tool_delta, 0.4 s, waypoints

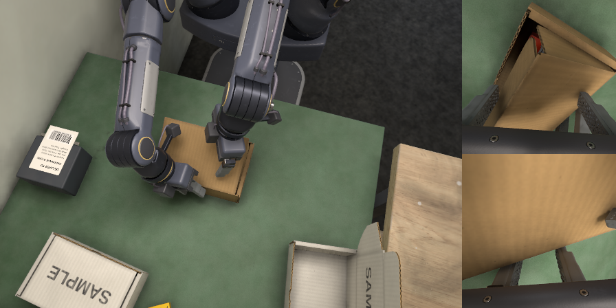R -88 782 203, 42 90 -12, 87 -44 -24, 40. L -26 725 284, -25 97 -5, 15 -1 -99, 101. Base. Camera 1629, 1 93 35, 100 -1 0

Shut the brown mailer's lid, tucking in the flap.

R501500501501500500499 L513489519501500498509 B501500500
